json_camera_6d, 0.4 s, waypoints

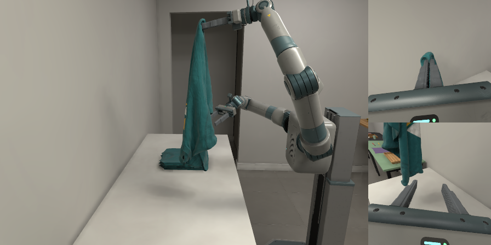R 163 -2 1596, -70 50 -51, -67 -19 72, 71. L 92 -428 1174, -91 8 42, 39 -25 89, 4. Base. Camera 819, -1 -96 -27
{"right": {"position": [0.163, -0.002, 1.596], "rotation": [-0.264, -0.841, -0.472, -0.668, -0.194, 0.719], "gripper": 0.071}, "left": {"position": [0.092, -0.428, 1.174], "rotation": [-0.174, -0.965, -0.194, 0.388, -0.248, 0.888], "gripper": 0.004}, "base": [0.000, 0.000, 0.000]}

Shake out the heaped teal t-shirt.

{"right": {"position": [0.164, -0.003, 1.594], "rotation": [-0.264, -0.841, -0.472, -0.668, -0.194, 0.719], "gripper": 0.071}, "left": {"position": [0.092, -0.429, 1.173], "rotation": [-0.169, -0.965, -0.201, 0.372, -0.251, 0.894], "gripper": 0.000}, "base": [0.000, 0.000, 0.000]}
